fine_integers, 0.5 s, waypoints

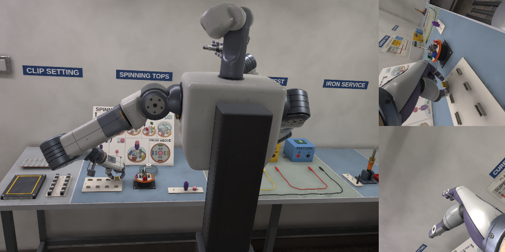R 570 -32 1430, 50 86 11, 86 -51 8, 96, tips 15 -12 123, 21 106 124, 4 106 125, -13 107 122, -28 104 102. L 448 369 826, 46 -5 -89, -3 100 -7, 13, tips 15 -27 125, 15 -66 126, 7 -43 74, -9 -41 65, -21 -39 59. Base. Camera -884 260 1594, 92 -14 -35, -13 -99 8
57010,-3189,143026,-14587,-9233,-17165,9600,1494,-1202,12307,2112,10564,12424,394,10633,12533,-1255,10668,12163,-2814,10436,10223,44758,36930,82627,-597,26671,-791,1255,1498,-2729,12456,1494,-6626,12579,667,-4343,7424,-949,-4075,6543,-2108,-3916,5912,0,0,0

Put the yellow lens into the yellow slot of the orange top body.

57000,-3190,143031,-14585,-9233,-17167,9600,1492,-1201,12307,2112,10562,12425,393,10631,12533,-1256,10666,12164,-2814,10435,10224,44750,36938,82643,-599,26671,-787,0,1498,-3329,12457,1588,-5829,12554,662,-4351,7442,-950,-4075,6553,-2085,-3918,5918,2,20,-1
